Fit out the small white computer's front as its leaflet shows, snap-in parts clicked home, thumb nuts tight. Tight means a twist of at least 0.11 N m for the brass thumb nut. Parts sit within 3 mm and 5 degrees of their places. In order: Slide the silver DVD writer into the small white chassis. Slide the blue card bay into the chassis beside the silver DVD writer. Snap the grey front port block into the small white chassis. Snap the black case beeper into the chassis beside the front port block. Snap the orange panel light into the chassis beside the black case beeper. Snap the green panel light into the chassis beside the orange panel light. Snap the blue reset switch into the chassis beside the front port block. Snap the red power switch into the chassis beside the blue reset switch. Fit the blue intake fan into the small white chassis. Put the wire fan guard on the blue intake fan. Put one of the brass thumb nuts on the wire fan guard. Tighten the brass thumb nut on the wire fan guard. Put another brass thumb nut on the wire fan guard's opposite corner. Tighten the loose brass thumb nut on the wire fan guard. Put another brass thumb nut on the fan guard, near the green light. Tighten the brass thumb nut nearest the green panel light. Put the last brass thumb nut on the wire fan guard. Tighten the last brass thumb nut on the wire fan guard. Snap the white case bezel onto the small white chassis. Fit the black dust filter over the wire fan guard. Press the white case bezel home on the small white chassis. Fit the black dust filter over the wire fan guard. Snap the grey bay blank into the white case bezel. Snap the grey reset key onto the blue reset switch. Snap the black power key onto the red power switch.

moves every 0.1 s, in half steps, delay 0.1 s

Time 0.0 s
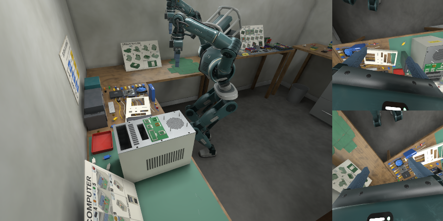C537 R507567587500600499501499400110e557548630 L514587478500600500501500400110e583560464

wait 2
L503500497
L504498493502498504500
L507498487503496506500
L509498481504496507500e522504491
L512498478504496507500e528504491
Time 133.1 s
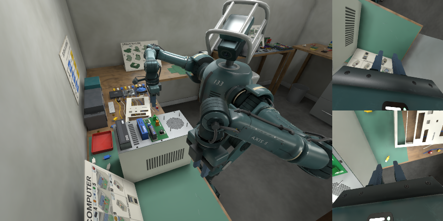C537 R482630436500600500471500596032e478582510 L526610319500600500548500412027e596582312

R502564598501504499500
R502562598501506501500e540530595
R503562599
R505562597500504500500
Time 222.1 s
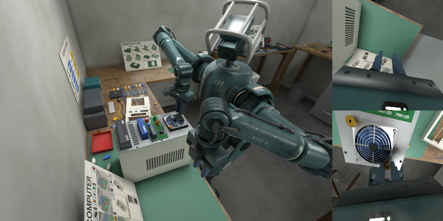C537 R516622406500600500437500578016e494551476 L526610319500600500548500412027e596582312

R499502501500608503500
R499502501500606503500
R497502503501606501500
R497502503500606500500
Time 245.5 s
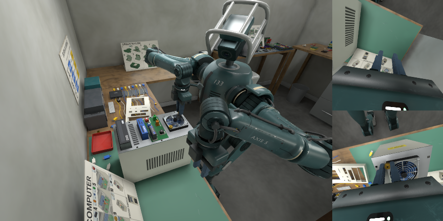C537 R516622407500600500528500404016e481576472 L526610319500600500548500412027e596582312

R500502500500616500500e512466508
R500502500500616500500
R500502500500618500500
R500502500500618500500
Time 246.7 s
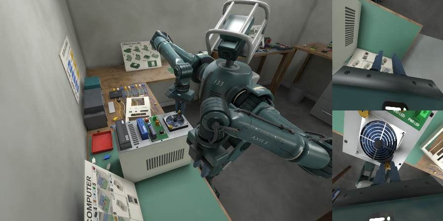C537 R516622407500600500420500560015e491555476 L526610319500600500548500412027e596582312

R499502501501616501500
R499502501501618501500
R499502501501618501500
R497502503501616501500
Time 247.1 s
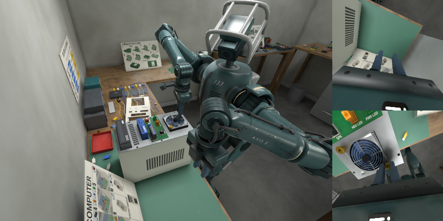C537 R516622406500600500491500600015e498547476 L526610319500600500548500412027e596582312

R497502503501616501500
R497502503501616501500
R499502501500616500500
R499502501500610503500
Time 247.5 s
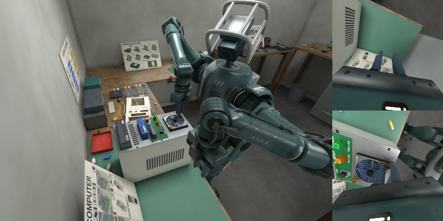C537 R516622406500600500568500573015e507540475 L526610319500600500548500412027e596582312

R497502503501572501500
R497502503501528501500
hold
hold
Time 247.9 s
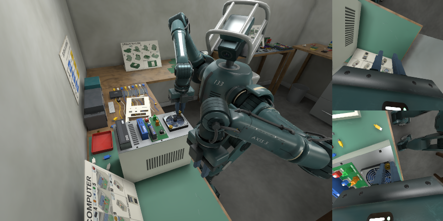C537 R517622406500600500596500529015e514535474 L526610319500600500548500412027e596582312

R500500500500500500500
hold
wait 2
R499502501500452500510
R499502501500406500508
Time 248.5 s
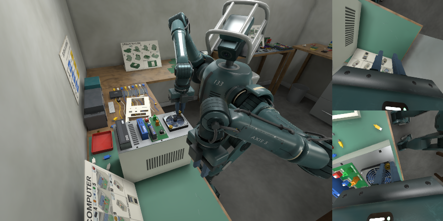C537 R517622406500600500595500531015e514535474 L526610319500600500548500412027e596582312

R499502501500386500500
R500500500500388500500
R501500499500388500500
R501500499500386500500
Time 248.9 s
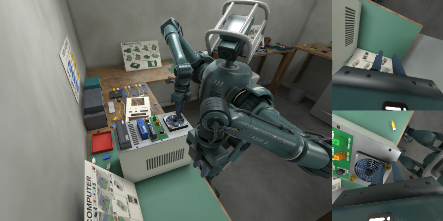C537 R516622407500600500545500590023e504541476 L526610319500600500548500412027e596582312

R500500500500386500500
R500500500501386501500
R500500500501386501500
R500500500501388499500
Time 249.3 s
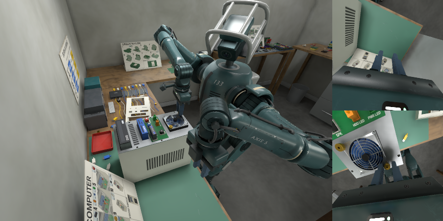C537 R516622407499600500465500594023e496550476 L526610319500600500548500412027e596582312

R500500500501388499500e474534498
R500500500500386500500
R501500499500386500500
R501500499500388500500
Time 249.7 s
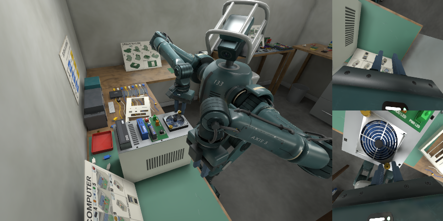C537 R516622407499600500408499539023e490557476 L526610319500600500548500412027e596582312

R500500500500388500500
R500500500501402499485
R500500500501476499500e499504499
R500500500500558500500
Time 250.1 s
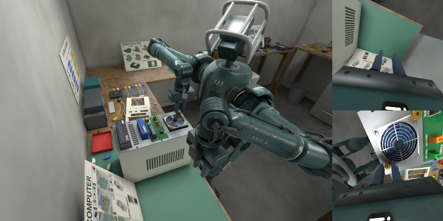C537 R516622407500600500405500470016e485565475 L526610319500600500548500412027e596582312

R500500500499604501500
R500500500500614500500
R500500500500614500500
R499500501500614500500e527458503
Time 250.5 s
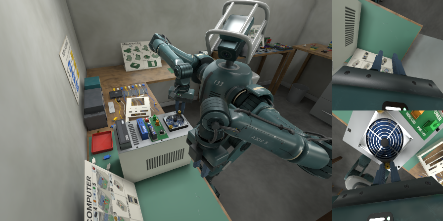C537 R516622407500600500408500539015e488560475 L526610319500600500548500412027e596582312

R499502501501614501500
R499502501501614501500
R499502501501614501500
R499502501500612503500
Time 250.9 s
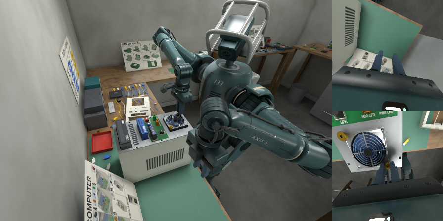C537 R516622407500600500464500593015e494552476 L526610319500600500548500412027e596582312

R499502501501586501500
R499500501500558500500
R499500501500542500500
R499500501500538500500
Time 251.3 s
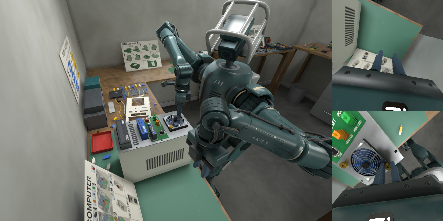C537 R516622406500600500519500598016e499546476 L526610319500600500548500412027e596582312

R500500503501536501500
R500500503500534500500
R500500503500522500500
hold
